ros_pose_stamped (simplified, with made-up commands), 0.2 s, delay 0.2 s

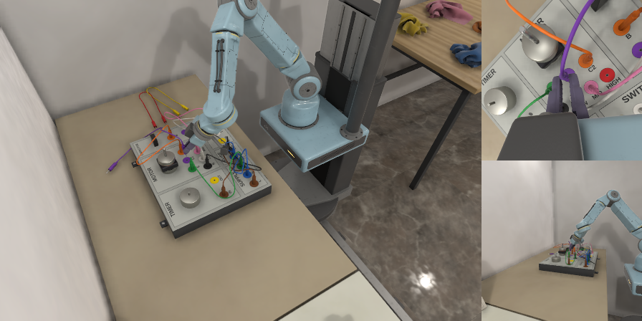R 573 78 109, 52 -30 -80, -50 -86 -1, 11. Base. Camera 797 848 918, -32 -59 -74, -87 49 -2
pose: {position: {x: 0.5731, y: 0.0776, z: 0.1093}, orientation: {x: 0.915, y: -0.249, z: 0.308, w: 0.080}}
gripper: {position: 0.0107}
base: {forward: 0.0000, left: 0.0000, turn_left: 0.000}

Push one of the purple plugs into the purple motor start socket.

pose: {position: {x: 0.5709, y: 0.0767, z: 0.0977}, orientation: {x: 0.905, y: -0.240, z: 0.334, w: 0.105}}
gripper: {position: 0.0000}
base: {forward: 0.0000, left: -0.0003, turn_left: -0.001}
